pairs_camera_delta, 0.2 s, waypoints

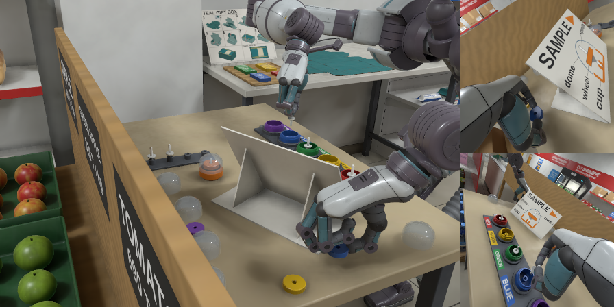R 158 -101 1140, -7 94 33, -42 27 -86, 0, tips 24 46 133, 28 67 135, 9 56 79. L 175 164 703, -5 91 42, 100 1 10, 15, tips 24 -33 133, 26 -82 135, 9 -55 79. Base. Camera 477, 1 -90 -43

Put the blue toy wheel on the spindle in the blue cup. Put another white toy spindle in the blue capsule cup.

R: position x=+1 y=+7 z=+3 rotation rx=+0.3 ry=+0.4 rz=+0.0 grip=+1 thumb thumb_x=+1 thumb_y=+4 thumb_z=-2 index index_x=+0 index_y=-4 index_z=-2 middle middle_x=+0 middle_y=-1 middle_z=+1 | L: position x=+0 y=+2 z=+0 rotation rx=-0.1 ry=-0.1 rz=+0.1 grip=-14 thumb thumb_x=+1 thumb_y=-12 thumb_z=-5 index index_x=+2 index_y=+14 index_z=-5 middle middle_x=+0 middle_y=+0 middle_z=+0 | base forward=+0 left=+1 turn_left=+0.0
